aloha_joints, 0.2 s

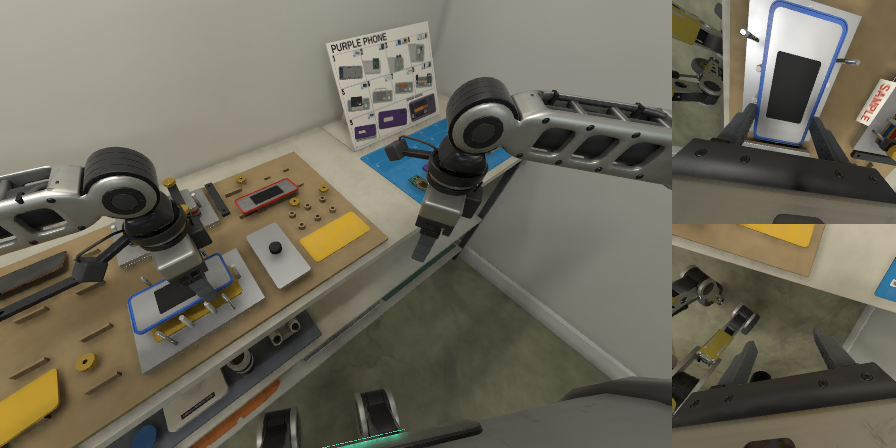R joints 78 58 -80 127 84 -94 12, 350 -208 135, 1 -1 -100, 82 -57 1, 79. L joints 75 51 -86 121 77 -88 6, 364 180 85, 0 0 -100, 89 45 0, 75. Torso joints 367. Base. Head -10 50. Camera 116 -13 476, 63 -11 -77, -17 -99 0
[1.301, 0.898, -1.502, 2.111, 1.352, -1.535, 0.106, 0.68, 1.356, 1.018, -1.391, 2.211, 1.466, -1.636, 0.216, 0.72, 0.367, 0.000, 0.000, 0.000, -0.169, 0.871]

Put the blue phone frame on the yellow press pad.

[1.296, 0.887, -1.506, 2.102, 1.345, -1.532, 0.108, 0.57, 1.356, 1.018, -1.391, 2.211, 1.466, -1.636, 0.216, 0.72, 0.367, 0.000, 0.000, 0.000, -0.169, 0.871]
